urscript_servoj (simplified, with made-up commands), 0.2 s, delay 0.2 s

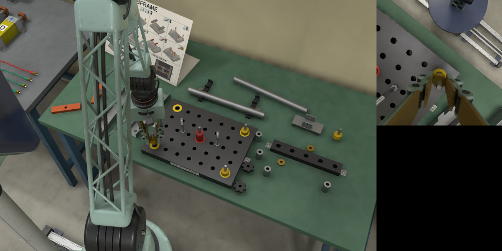R joints -1 27 143 0 10 -10, 488 5 85, 0 0 -100, -19 98 0, 29. Torso joints 92. Base. Camera -335 -282 1368, 57 10 -82, 12 -99 -4
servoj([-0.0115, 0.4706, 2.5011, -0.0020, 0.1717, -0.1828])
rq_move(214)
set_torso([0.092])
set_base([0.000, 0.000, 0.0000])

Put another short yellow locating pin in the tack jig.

servoj([-0.0134, 0.4841, 2.5013, -0.0089, 0.1578, -0.1745])
rq_move(228)
set_base([0.000, 0.000, 0.0002])
